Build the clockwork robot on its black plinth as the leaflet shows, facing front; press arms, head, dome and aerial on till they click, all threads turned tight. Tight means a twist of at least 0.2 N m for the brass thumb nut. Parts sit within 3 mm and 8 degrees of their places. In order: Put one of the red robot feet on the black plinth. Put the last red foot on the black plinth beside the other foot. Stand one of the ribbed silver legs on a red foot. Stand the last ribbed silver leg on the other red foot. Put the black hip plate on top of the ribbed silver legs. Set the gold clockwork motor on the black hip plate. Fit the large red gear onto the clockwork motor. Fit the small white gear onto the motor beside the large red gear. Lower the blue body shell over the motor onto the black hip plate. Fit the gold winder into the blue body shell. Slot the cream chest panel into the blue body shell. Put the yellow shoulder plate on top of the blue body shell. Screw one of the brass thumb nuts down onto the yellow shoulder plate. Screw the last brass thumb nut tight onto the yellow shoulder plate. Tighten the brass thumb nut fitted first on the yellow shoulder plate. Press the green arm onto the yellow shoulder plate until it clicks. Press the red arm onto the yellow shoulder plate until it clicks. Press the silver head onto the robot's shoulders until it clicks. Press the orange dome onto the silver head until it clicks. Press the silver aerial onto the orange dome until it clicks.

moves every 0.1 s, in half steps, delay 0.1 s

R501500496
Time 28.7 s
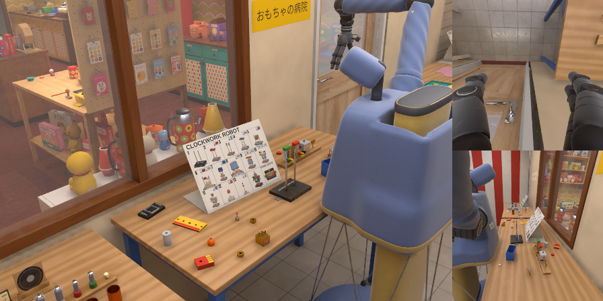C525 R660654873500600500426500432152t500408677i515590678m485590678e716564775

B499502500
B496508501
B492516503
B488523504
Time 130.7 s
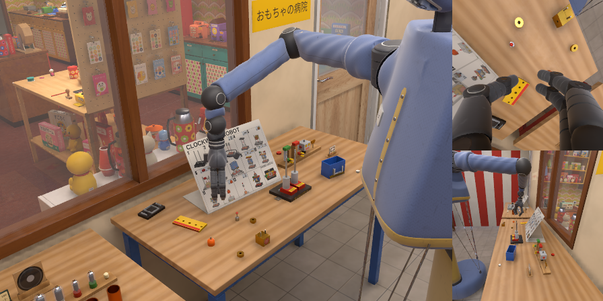C525 R483705612499599485504485401035t500470677i515528678m485528678e563586689

R459458481502472502500e455462480
R461456481503472503500
R463458484503472503500e460462477
R462458486503474503500e462456477
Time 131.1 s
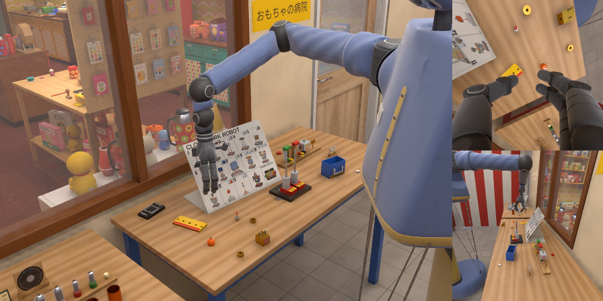C525 R473695608501599487529487405035t500470677i515528678m485528678e551575683

R464452486503474503500e466454478
R468452489504476501500e468452479
R470458489504476501500e467456474
R469454491504476501500e471452475
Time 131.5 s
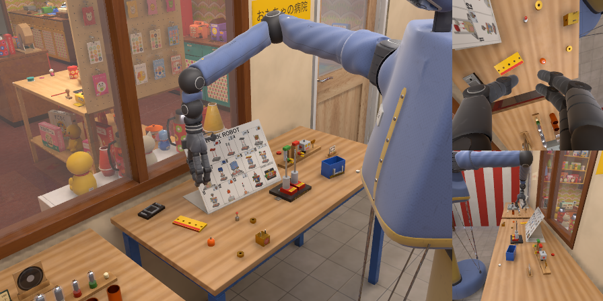C525 R466686607501599489545490411035t500470677i515528678m485528678e545568680

R473454492505478503500e478454479
R475454493505480503500e480458479
R477456495504482501500e478460477
R477458495504482501500e480460477
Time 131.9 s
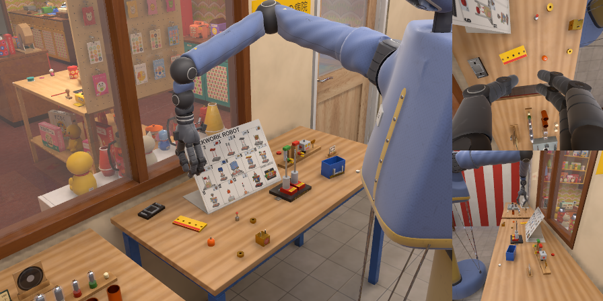C525 R459675606501600492561493421035t500470677i515528678m485528678e538555673

R479460495504484501500e482462478
R482460498504484501500e488462481
R484462499506486501500e488464481
R486464497506488501500e488468481
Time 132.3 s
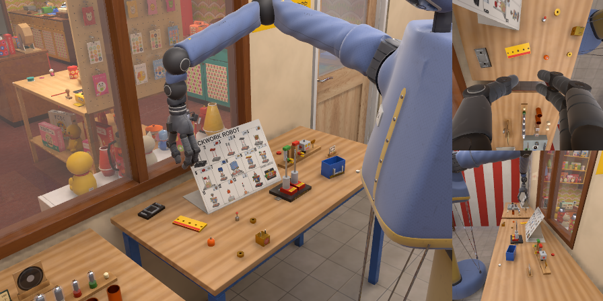C525 R454666606501600496570496429035t500470677i515528678m485528678e536547669

R487466495504488501500e491468484
R488470497504488501500e493470484
R490474500504490501500e495474487
R490474498502492500500e496478489
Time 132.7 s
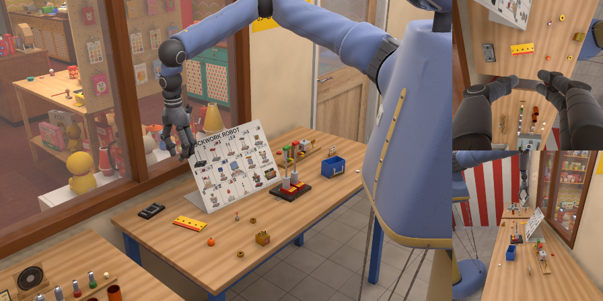C525 R451659606501600498576498435035t500470677i515528678m485528678e534540666

R492476498502492500500e496480489
R494482499502494500500e498484491
R497486497502496500500e497488493
R498488498502496500500e499490496
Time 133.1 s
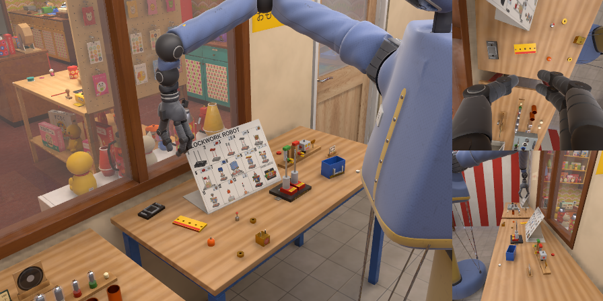C525 R449655606500600499579499439035t500470677i515528678m485528678e534536664

R498490498
hold
hold
hold
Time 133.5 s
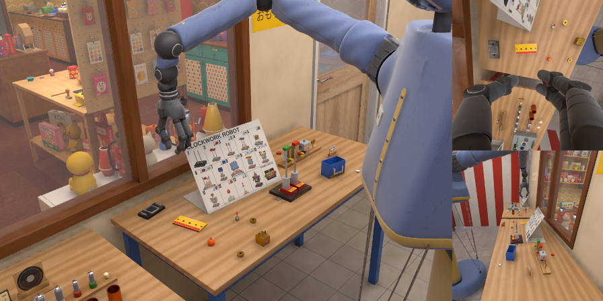C525 R448654606500600500580499440035t500470677i515528678m485528678e533535663

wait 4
R492518510t500492500i500507501m500508500
R476542524t500484500i500516501m500516500
R459568538t500484500i500516500m500516500
R448586550e470542489
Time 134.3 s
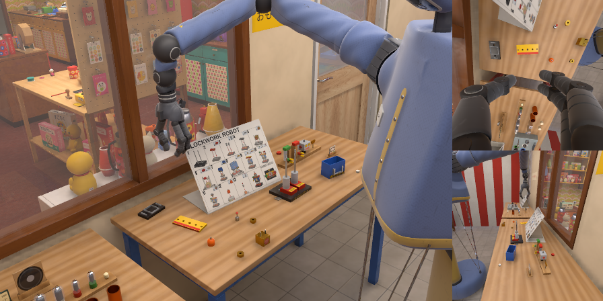C525 R444660610501600500580499440056t500460677i515538679m485538678e530540662

R445596558e466548486
R443596557e465554484
R442600559e463558482
R440600559e460562477
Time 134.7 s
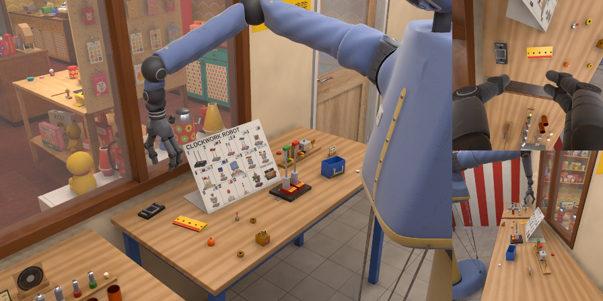C525 R431681623502600499580498440069t500453677i515545678m485545678e521552658

R441602557e459566473
R445606556e458574468
R450604551e460578467
R456602544e463578465
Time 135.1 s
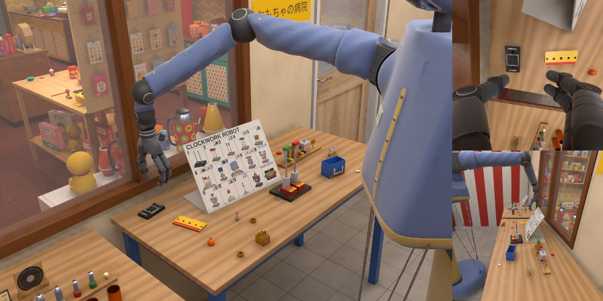C525 R419704636502600500580498440070t500453677i515545678m485545678e511567650

R464592533501500504500e473586472
R477578522e489590485
R491558514e497572495
R497540505e497548495
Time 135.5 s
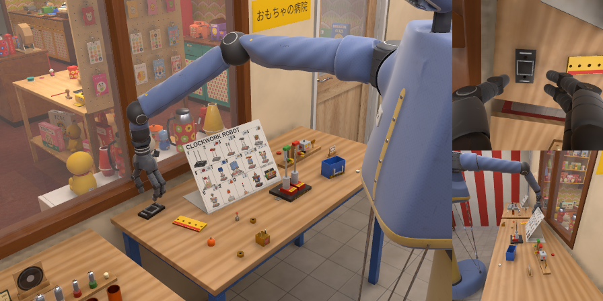C525 R411723643501600500580499440070t500453677i515545678m485545678e507585645

R500520500
hold
R502500498
hold
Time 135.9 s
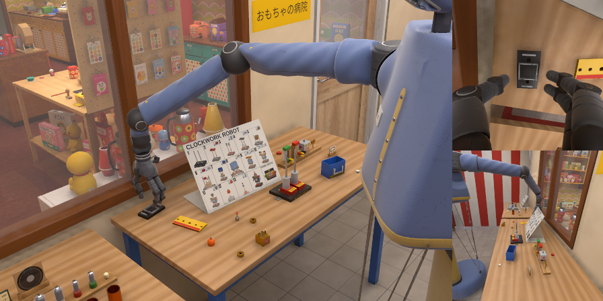C525 R411726644500600500580500440070t500453677i515545678m485545678e507587645

R502500498500500500500
hold
hold
R504518501
R503538503
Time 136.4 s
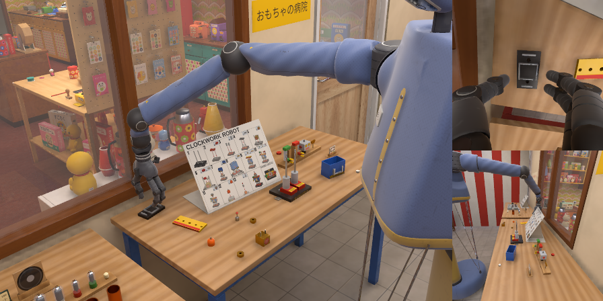C525 R411727644500600500580500440070t500453677i515545678m485545678e507587645

R503550503
R502548498500498502500
R504538499
R502522498
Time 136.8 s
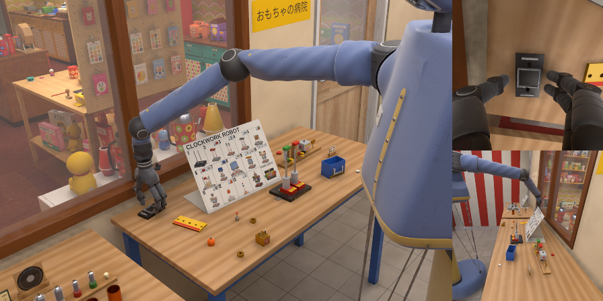C525 R411737645500600500580500440070t500453677i515545678m485545678e506594643

R502510498
hold
hold
Rt500505500i500495500m500495500
R502502498
